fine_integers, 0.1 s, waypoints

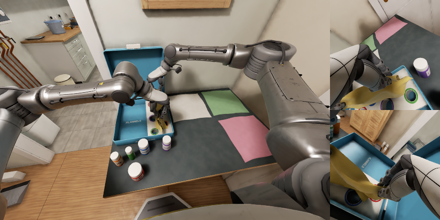R 658 -71 149, 0 0 -100, 3 100 0, 1, tips 16 35 136, 26 50 134, 7 53 137, -12 52 131. L 478 -66 148, 0 0 -100, 3 100 0, 0, tips 17 -40 134, 25 -54 135, 7 -53 135, -12 -51 131. Base. Head -12 46. Camera 136 -17 542, 68 -14 -72, -20 -98 0
65821,-7120,14873,-502,-31401,40,60,1581,3480,13575,2622,4974,13417,745,5346,13655,-1165,5182,13137,47806,-6588,14828,460,31394,-61,0,1685,-4012,13388,2492,-5360,13541,655,-5297,13544,-1161,-5135,13123,0,0,0,-2024,7992

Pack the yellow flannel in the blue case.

65870,-3622,13322,-510,-31356,-67,0,1953,6373,12545,2185,4032,12972,567,4499,13218,-1165,5204,13134,47871,-3022,13297,589,31379,125,0,1881,-6090,12590,2150,-4035,12944,596,-4764,13185,-1161,-5198,13116,-30,-6,-2,-2056,7999
